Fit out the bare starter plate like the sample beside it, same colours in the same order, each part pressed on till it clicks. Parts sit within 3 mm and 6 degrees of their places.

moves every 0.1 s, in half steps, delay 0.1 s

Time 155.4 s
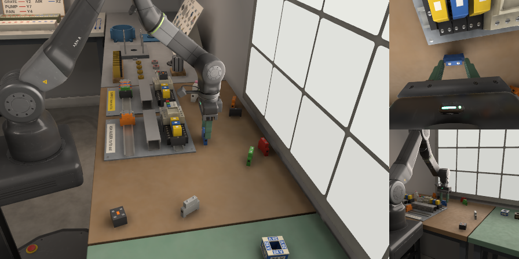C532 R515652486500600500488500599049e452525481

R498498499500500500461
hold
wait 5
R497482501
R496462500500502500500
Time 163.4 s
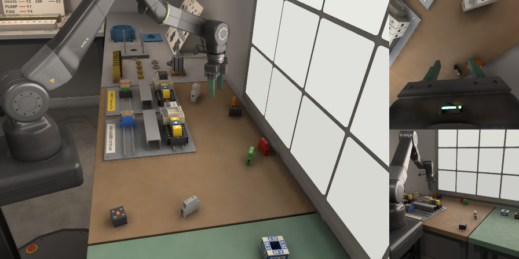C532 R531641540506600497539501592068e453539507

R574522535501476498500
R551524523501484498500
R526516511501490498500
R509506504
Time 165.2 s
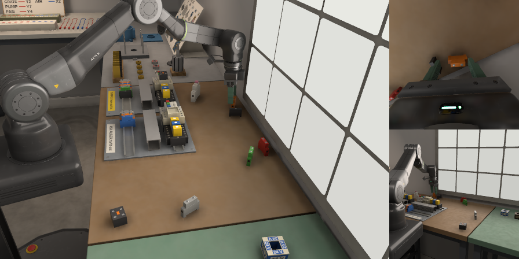C532 R543651546507600498525500597068e461554512

R496510498
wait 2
R499498497500500500460
R499498497500500500460
R498498499500500500460
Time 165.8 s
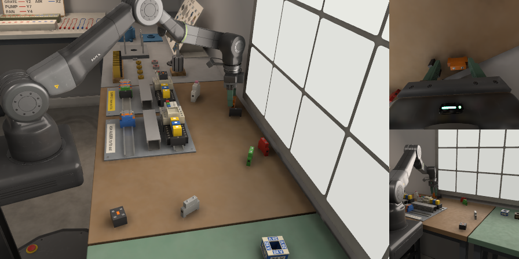C532 R543653546507600498525500597068e462555512

hold
R498498499500500500460
R499498497500500500490
R499498497500500500490
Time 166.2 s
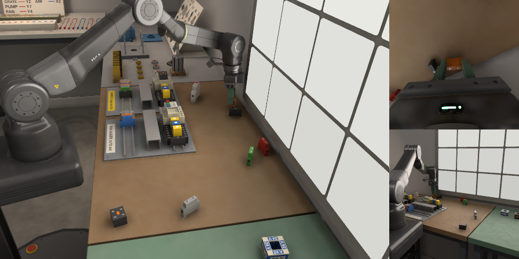C532 R543653546507600498525500597037e462555512

R498498499500500500490
R498498499
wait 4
R496480498
R493460496500496500500
R474442485500486500500
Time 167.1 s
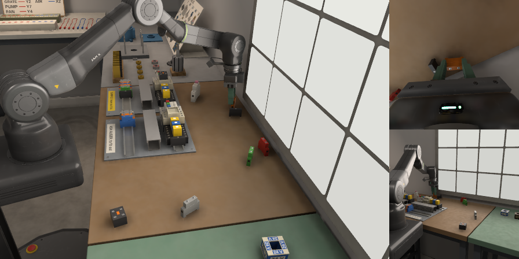C532 R543651546507600498525500597037e461555512

R454432475500474500500
R434434467500462500500
R421446461500454500500
R417456456500450500500
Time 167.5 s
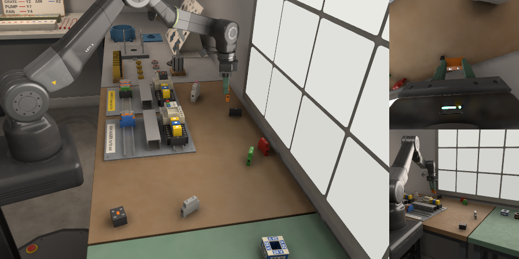C532 R534638541508600499506500600037e453539507

R416462454500448500500
R413470455499448502500
R411474454499448502500
R410478453499446502500
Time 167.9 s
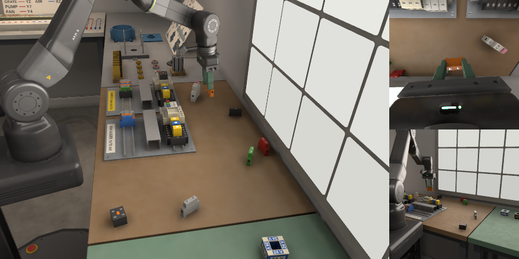C532 R515630532508600503467500594037e439522497

R408480452500446500500
R407484454500446500500
R407486454499446502500
R407490454499446502500
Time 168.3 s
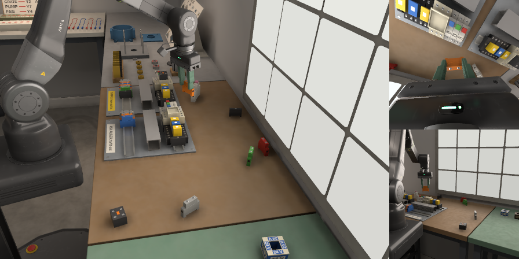C532 R494626521506600506431500573037e425510488

R408494452500444500500
R408498452500444500500
R408502452499446502500
R408510452499446502500
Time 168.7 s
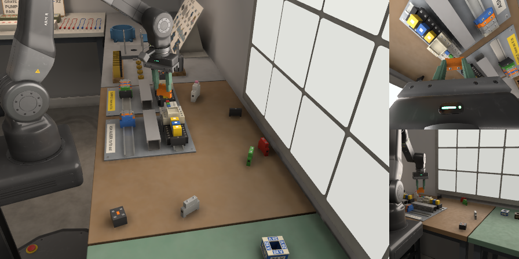C532 R474624511503600508407500538037e411502478

R409518455500446500500
R413530455500448500500
R422544459500454500500
R446564473499468502500
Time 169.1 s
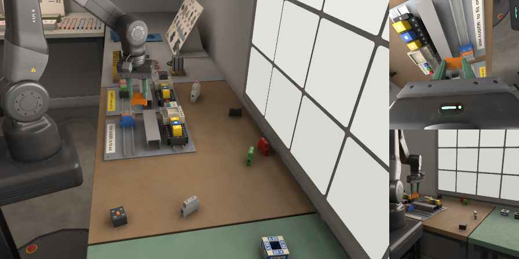C532 R454629501500600508400500497037e400499471

R471576486499482502500
R490568493
R496546498
R498522499
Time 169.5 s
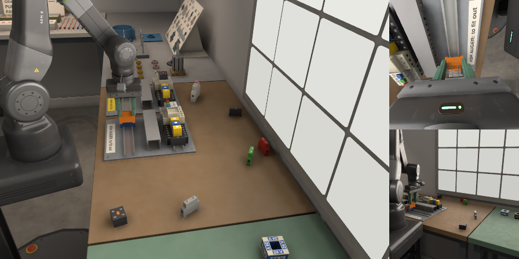C532 R446644497498600508402499481037e408502479

hold
hold
hold
hold
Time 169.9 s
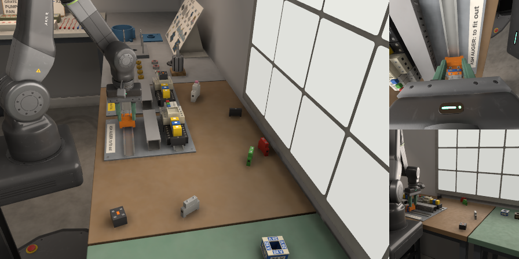C532 R446647497498600508402500481037e411503481

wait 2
R498498504504500500500
R498498508507498499500
R500502504504500500500
R500506500502500501500
